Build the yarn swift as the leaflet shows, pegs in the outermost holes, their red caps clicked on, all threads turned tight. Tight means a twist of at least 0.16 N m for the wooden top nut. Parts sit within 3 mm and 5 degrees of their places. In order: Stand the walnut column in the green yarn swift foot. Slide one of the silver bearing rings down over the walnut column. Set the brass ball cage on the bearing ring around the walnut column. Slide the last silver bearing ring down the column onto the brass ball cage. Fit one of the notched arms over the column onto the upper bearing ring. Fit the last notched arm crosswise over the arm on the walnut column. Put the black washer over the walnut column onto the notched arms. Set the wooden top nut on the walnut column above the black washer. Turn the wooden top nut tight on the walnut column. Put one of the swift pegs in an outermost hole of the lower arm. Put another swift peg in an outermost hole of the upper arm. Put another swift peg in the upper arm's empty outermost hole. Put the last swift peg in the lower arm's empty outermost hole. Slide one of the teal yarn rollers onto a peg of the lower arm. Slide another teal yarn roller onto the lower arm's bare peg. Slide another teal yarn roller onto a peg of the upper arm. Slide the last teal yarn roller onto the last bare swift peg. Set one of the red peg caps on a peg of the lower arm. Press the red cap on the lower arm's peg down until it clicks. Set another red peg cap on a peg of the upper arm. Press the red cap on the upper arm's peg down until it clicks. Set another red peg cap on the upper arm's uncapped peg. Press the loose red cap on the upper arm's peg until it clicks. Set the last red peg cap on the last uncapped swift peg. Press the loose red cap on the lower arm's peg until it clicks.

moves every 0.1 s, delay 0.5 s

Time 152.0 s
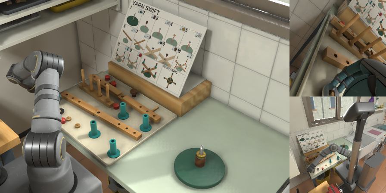C537 R402740554500600500592500540024t512520604i518557606m504555605e426653491

R575480481t502513497i500489497m500497500e530470465
R575481479t502514497e526472463
R575482477i499489497e520474461
R575482474m500498499e515476460
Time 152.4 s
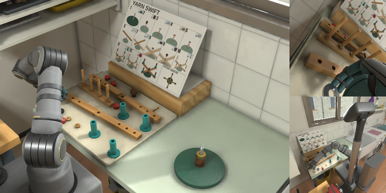C537 R414733553500600500592500540024t512520604i518557606m504555605e433644485

R574483472e511478460
R573484470
R572485468
R572485467
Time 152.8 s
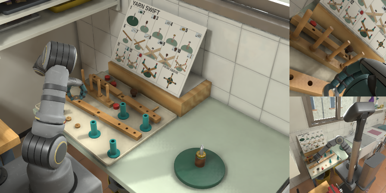C537 R437727547500600500592500540023t512520604i518557605m503555605e442635474

R571485465
R570486463
R569486461
R568487459
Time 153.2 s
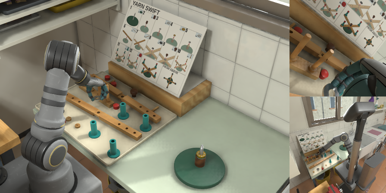C537 R459722539500600500592500540023t512520605i518557605m503555605e445629461

R567487457
R566487455
R565488454500500499500
R564488452
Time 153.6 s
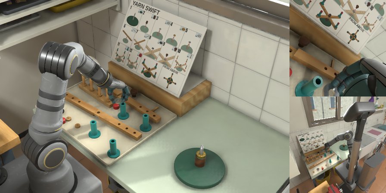C537 R481718529500600500592500540023t512520605i518557605m503555605e444625452

R563489450
R561490449
R559491447
R558492445
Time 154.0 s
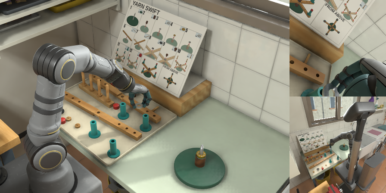C537 R501714516499600500592500540023t512520605i518557605m503555605e444624446

R557493443e523507478
R555495442e526509474
R552499442
R548503444
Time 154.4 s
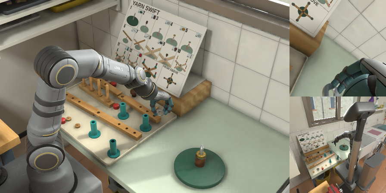C537 R520711501500600500592500540023t512520605i518557605m503555605e448624442

R538508453
R528511464
R517510478t503514497
hold
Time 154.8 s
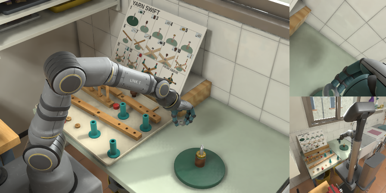C537 R537709484500600500592500540023t512520605i518557605m503555605e455627435

hold
hold
hold
hold
